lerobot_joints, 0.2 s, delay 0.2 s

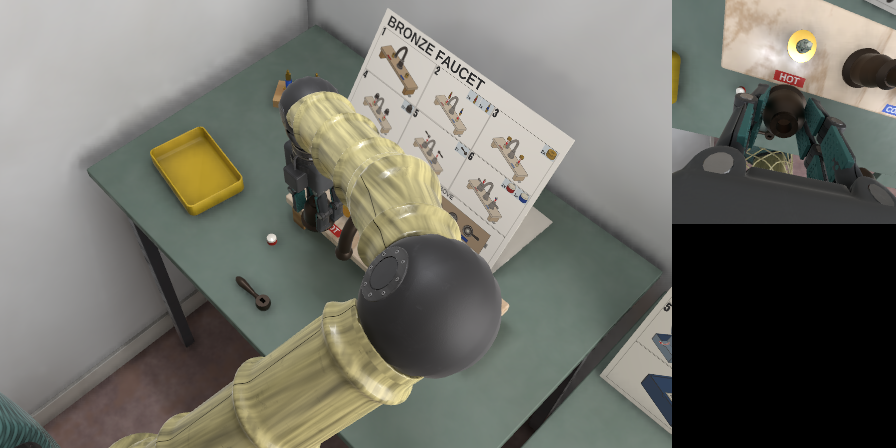R joints 154 40 20 115 -53 -62 66, 644 -317 160, 0 -1 -100, -50 -87 1, 43. Torso joints 497. Camera -14 -563 1129, 54 18 -82, 29 -96 -1
{"j1.pos": 154.3, "j2.pos": 40.0, "j3.pos": 20.5, "j4.pos": 115.2, "j5.pos": -52.7, "j6.pos": -61.6, "j7.pos": 66.2, "grip.pos": 39, "t1.pos": 497.4}

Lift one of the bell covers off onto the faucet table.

{"j1.pos": 149.3, "j2.pos": 38.6, "j3.pos": 17.7, "j4.pos": 121.4, "j5.pos": -58.9, "j6.pos": -51.5, "j7.pos": 72.7, "grip.pos": 30, "t1.pos": 496.5}
